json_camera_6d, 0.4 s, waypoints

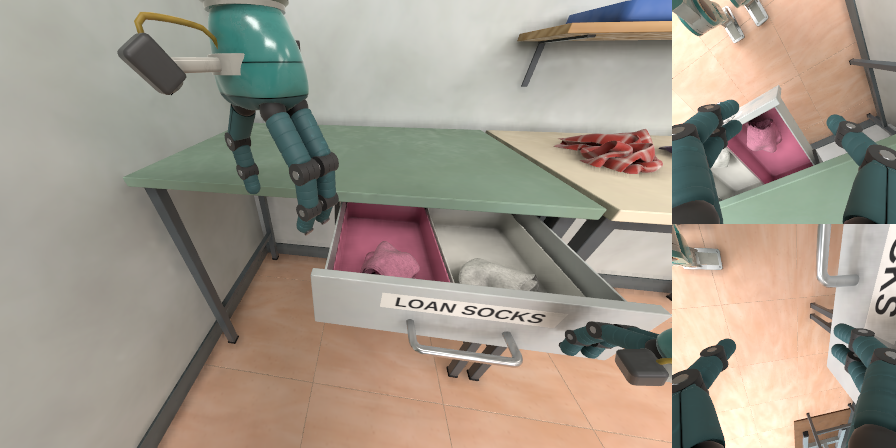R 296 194 236, 3 70 72, 15 -71 69, 100, tips 0 -59 146, 12 58 146, -12 58 146. L -62 -30 242, 1 81 58, -75 -38 54, 89, tips 0 54 145, 12 -53 146, -12 -53 147. Base. Head 9 36. Camera 358, 0 -81 -58
{"right": {"position": [0.296, 0.194, 0.236], "rotation": [-0.989, -0.081, 0.127, 0.146, -0.712, 0.687], "gripper": 0.100, "thumb": [0.000, -0.059, 0.146], "index": [0.012, 0.058, 0.146], "middle": [-0.012, 0.058, 0.146]}, "left": {"position": [-0.062, -0.030, 0.242], "rotation": [-0.660, 0.440, -0.609, -0.752, -0.378, 0.541], "gripper": 0.089, "thumb": [0.000, 0.054, 0.145], "index": [0.012, -0.053, 0.146], "middle": [-0.012, -0.053, 0.147]}, "base": [0.000, 0.000, 0.000], "head": [0.149, 0.621]}

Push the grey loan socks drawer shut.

{"right": {"position": [0.301, 0.202, 0.282], "rotation": [-0.989, -0.079, 0.128, 0.139, -0.806, 0.575], "gripper": 0.100, "thumb": [0.000, -0.059, 0.145], "index": [0.012, 0.058, 0.146], "middle": [-0.012, 0.058, 0.146]}, "left": {"position": [-0.061, -0.030, 0.242], "rotation": [-0.659, 0.438, -0.612, -0.752, -0.366, 0.548], "gripper": 0.090, "thumb": [0.000, 0.054, 0.145], "index": [0.012, -0.053, 0.147], "middle": [-0.012, -0.053, 0.147]}, "base": [0.000, 0.000, 0.000], "head": [0.148, 0.621]}
